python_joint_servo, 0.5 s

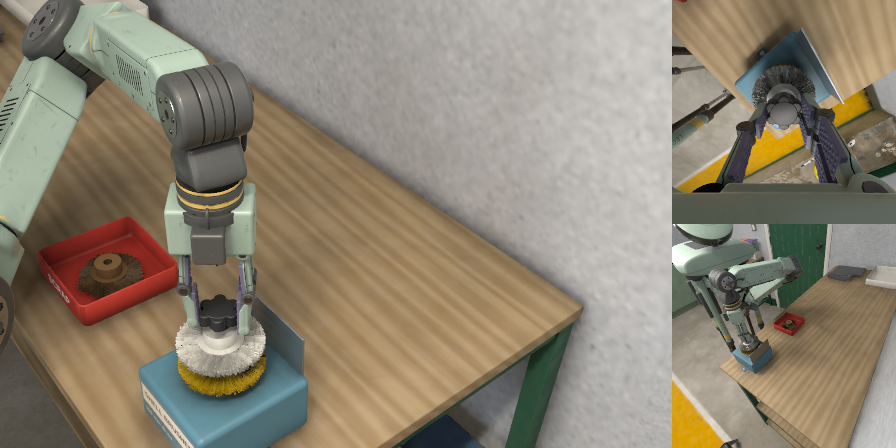R joints -53 117 55 126 48 99 -151, 493 -117 1024, 0 0 -100, 91 -41 0, 41. Torso joints 592. Base. Camera 312 -716 1610, 37 70 -60, 90 -44 4
arm.servo_j([-0.925, 2.038, 0.953, 2.199, 0.830, 1.724, -2.639])
arm.gripper.move(0.041)
torso.move(0.592)
base.move(0.000, 0.000, 0.000)

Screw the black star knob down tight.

arm.servo_j([-0.798, 1.882, 0.901, 2.195, 0.898, 1.875, -1.705])
arm.gripper.move(0.036)
torso.move(0.591)
